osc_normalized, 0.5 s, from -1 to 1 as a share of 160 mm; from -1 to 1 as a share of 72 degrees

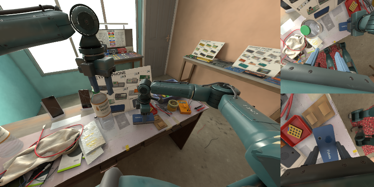R 475 -132 86, 0 1 -100, -99 13 0, 57. L 438 43 328, 0 0 -100, -52 -86 0, 52. Base. Head -14 36. Camera 114 -21 530, 78 -20 -59, -24 -97 0

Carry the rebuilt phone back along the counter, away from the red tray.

[0.065, -0.102, 0.096, 0.002, 0.006, -0.508, 0.18, 0.496, 0.255, -0.042, -0.002, 0.001, 0.140, 0.05, 0.000, 0.000, 0.000, 0.000, 0.000]
